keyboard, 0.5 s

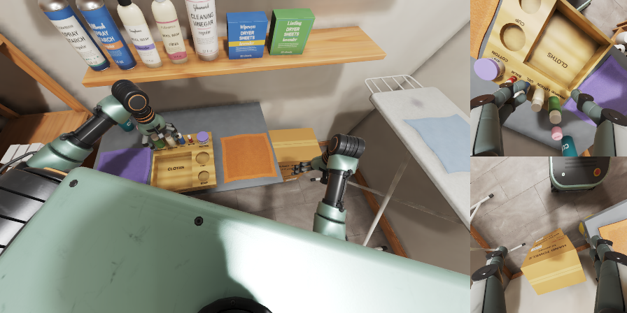R 330 635 240, 0 100 0, -96 0 26, 126, tips 0 -75 146, 12 74 147, -12 74 147. L -292 547 352, 0 100 0, -78 0 -63, 70, tips 0 44 145, 12 -43 146, -12 -43 146. Base. Camera 728, 0 89 46, 100 0 0

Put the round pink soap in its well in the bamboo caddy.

L> a16 r11 w18 i2 q1 j2
